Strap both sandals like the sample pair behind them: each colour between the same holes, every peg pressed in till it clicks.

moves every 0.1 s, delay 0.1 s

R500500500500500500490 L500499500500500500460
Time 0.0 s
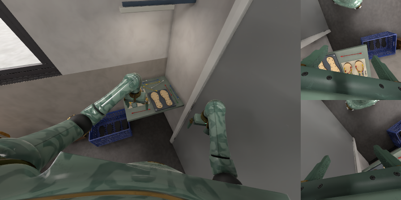C551 R574649316500600500401500516110e564612246 L478632343499600500401499515110e427594295 E509551

R496492504503494502500 L499490499500501499460
R490480511509485505500 L499476498499502497460
R479470517514475508500 L494463494497505490460e472480511
R468466521518467509500 L487454488494509481474
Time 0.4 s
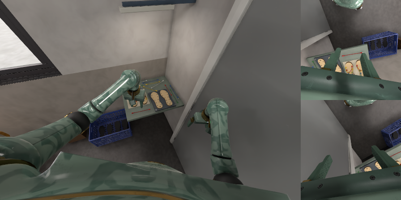C551 R571644319495599509400495501100e565612246 L478626342503600499402503517036e425592297 E509551

R459464522520462509500 L484447488492505481500
R454464519521460509500 L488444494491495488500
R452465514521460507500 L495454502492490495500e484469516
R451466509521460505500 L501472507495491498500
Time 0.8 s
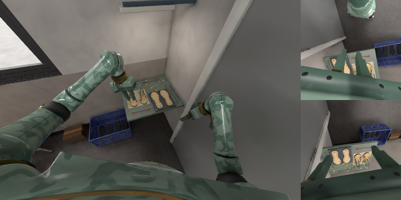C550 R556630327475593526413490452100e569611248 L473606339524597490405525518024e410580301 E509551

R450465503521460503500e493498508 L503487506498495500500
R448464496521461501500e491497509 L501495503499498500500
R448464488520463499500e492498508
R450465482520465498500e492498508
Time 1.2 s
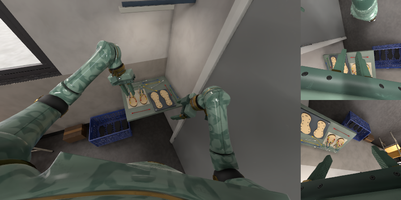C551 R531614328452582532462513409100e567610251 L473599341526596487404527509024e409574304 E509551

R453466476519468497500e493498507
R457467471518471496500e494497508
R460471469514477496500e494497508
R463476469509484497500e492497508
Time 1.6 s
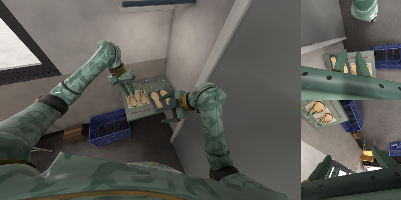C551 R512599318443576529507540409100e564609254 L473599341526596487404527509024e409574305 E509551

R470488475505491499500
R479503484
R489509492
R497505496500500500500
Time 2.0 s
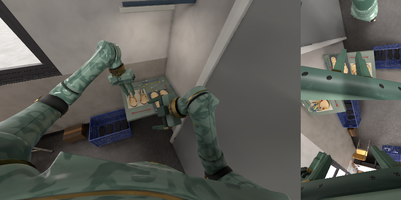C551 R501596309441576528518546413100e560609254 L473599341526596487404527509024e409574305 E509551

hold
hold
hold
R500500500 B501501499
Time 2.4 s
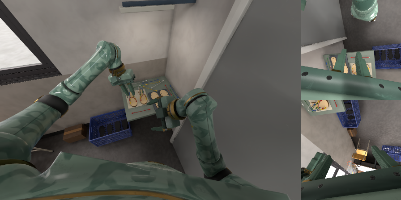C551 R500597308441576528518546413100e558610253 L473599341526596487404527509024e409574304 E509551

B503503495
B505506489
B508509484
B511512479
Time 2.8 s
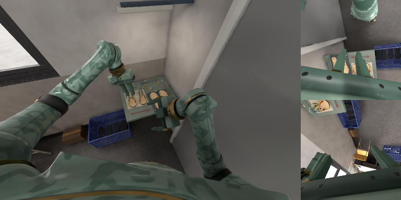C550 R500597308441576528518546413100e558610253 L473599341526596488404527509024e408574304 E509551

B514515474
B516518469
B519520464
B521522460
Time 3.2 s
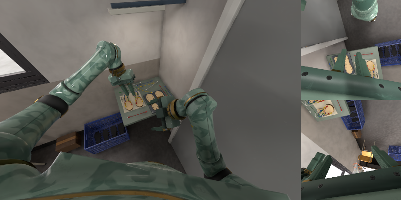C550 R500597308441576528518546413100e559610253 L473599341526596487404527509024e409574302 E509551

B523525456
B525527453
B527528449
B529529446
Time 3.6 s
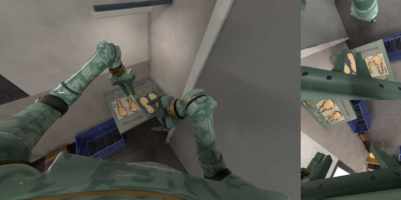C550 R500597308441576528518546413100e559610252 L473599341526596487404527509024e409574302 E509551

B530531444
B531532442
B532533441
B533534440
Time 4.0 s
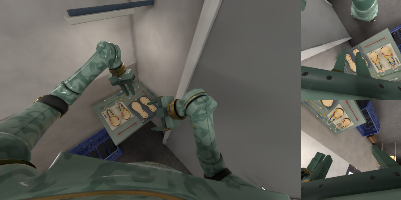C550 R500597308441576528518546413100e558610253 L473599341526596487404527509024e409574305 E509551

B533534439
B533533438
B533533439
B532533440
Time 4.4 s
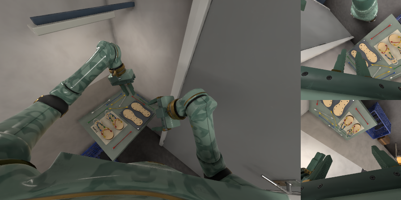C551 R500597308441576528518546413100e560610252 L473599341526596487404527509024e409574301 E509551

B531533441
B530532443
B529530446
B528529448
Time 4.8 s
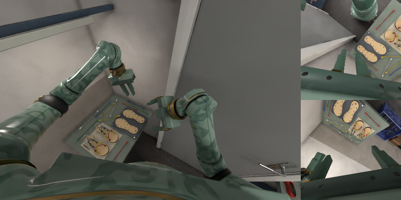C551 R500597308441576528518546413100e560610252 L473599341526596487404527509024e409574301 E509551

B526527451
B524525455
B522523459
B520521462
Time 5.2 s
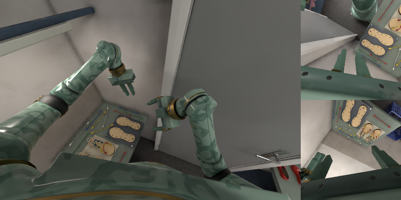C551 R500597308441576528518546413100e559610252 L473599341526596487404527509024e409574302 E509551

B518519467
B515516472
B512514477
B509511481
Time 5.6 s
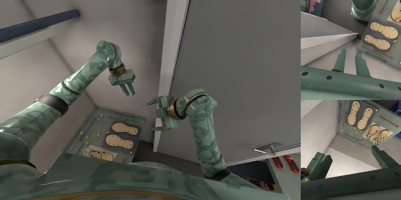C551 R500597308441576528518546413100e559610252 L473599341526596487404527509024e409574303 E509551

B507507487
B504504492
hold
hold
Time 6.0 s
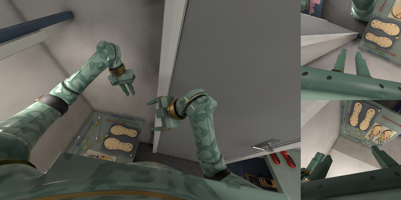C551 R500597308441576528518546413100e559610252 L473599341526596487404527509024e409574304 E509551

hold
hold
hold
hold
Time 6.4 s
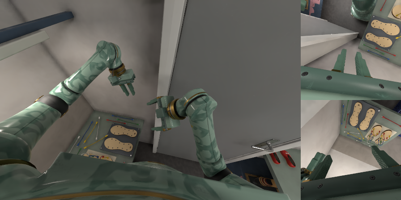C550 R500597308441576528518546413100e558610253 L473599341526596487404527509024e409574305 E509551

R500501500e506500503 L500501500
R500504499e517501508 L500504499e493495502
R500508499e526503512 L501508499e489493504
R501512500e527505513 L500512500e490497504
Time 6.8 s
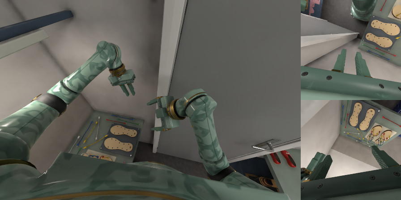C550 R500597308441576528518546413100e562609254 L473599341526596487404527509024e408573305 E509551

R501516500e524508512 L500516500e492503503
R500520500e523511511 L500519500e493507502
R500523499e521513509 L500522499e494511502
R500526499e519514507 L500525499e495513501
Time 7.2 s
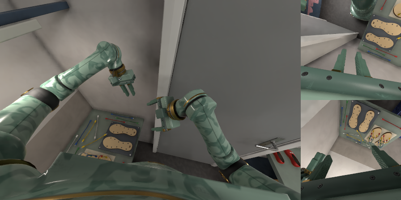C551 R500598308441576528518546413100e572606259 L473599341526596487404527509024e404567306 E509551

R500525499e516514506 L500525499e496514501
R500522500e512514507 L500521500e497514501
R500521500e511514507 L500521500e498515502
R500521499e510515506 L500521500e498516502
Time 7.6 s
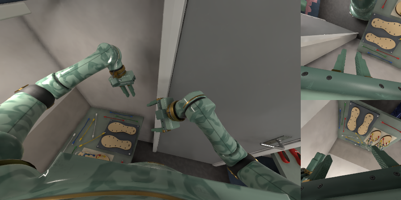C551 R500599308441576528518546413100e579602261 L473600341526596487404527508024e402563306 E509551

R501519499e509515507 L500520499e498516502
R500520500e508515507 L500520499e498516502
R500521500e508515506 L500521500e498517502
R500523500e508516505 L500522500e499518501
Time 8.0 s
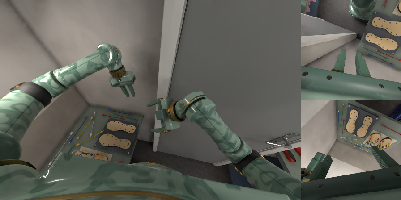C551 R500599307441576528518546413100e583600264 L473600340526596487404527508024e401562306 E509551

R500521500e507516505 L500521500e499517502
R500519499e506515506 L500520500e498516502
R500520499e506515505 L500521499e498517502
R500521499e506516505 L500521499e499518502
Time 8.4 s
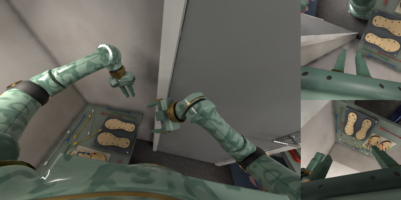C551 R500599307441576528518546413100e586597265 L472601340526596488404527508024e400559306 E509551

R500522499e506516505 L500521500e499518502
R501520500e506516506 L500520500e499517502
R501521500e506516506 L500521500e499518502
R500522499499500500500e505516506 L500521499e499519502
